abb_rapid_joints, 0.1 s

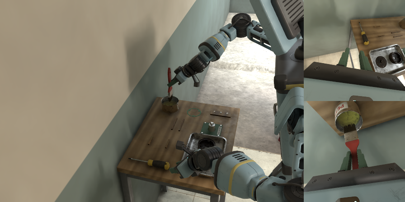R joints 118 35 -123 98 -132 53 -89, 629 -215 172, 71 -6 -70, 9 100 1, 19. L joints 27 94 -28 128 -111 34 22, 438 367 180, 64 -30 -70, -42 -91 0, 30. Torso joints 496. Base. Camera 209 1133 1053, 30 -76 -57, -94 -33 -7
T_ROB_R: MoveAbsJ [118.2,34.9,-123.0,98.0,-131.8,53.2,-89.0], vmax, fine, tool0;
T_ROB_R: g_MoveTo 18.7;
T_ROB_L: MoveAbsJ [27.0,93.6,-27.7,127.6,-111.2,33.5,22.2], vmax, fine, tool0;
T_ROB_L: g_MoveTo 30.4;
Set_torso [495.6];
Set_base [0.0,0.0,0.0];

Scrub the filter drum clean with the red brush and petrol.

T_ROB_R: MoveAbsJ [121.5,35.1,-121.6,103.7,-129.9,56.5,-88.9], vmax, fine, tool0;
T_ROB_R: g_MoveTo 0.3;
Set_base [0.1,0.0,0.0];
